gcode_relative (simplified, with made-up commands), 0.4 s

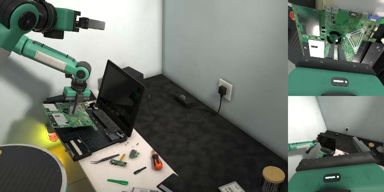R 449 -14 624, 37 85 -38, 92 -39 4, 110. L 228 372 78, -31 -13 -94, 74 58 -33, 11. Camera 698 -788 881, -10 85 -52, 99 11 -2

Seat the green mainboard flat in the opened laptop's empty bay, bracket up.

T2 G91 G1 X9.7 Y9.1 Z-11.2 A0.0 B0.0 C0.0 S0.1
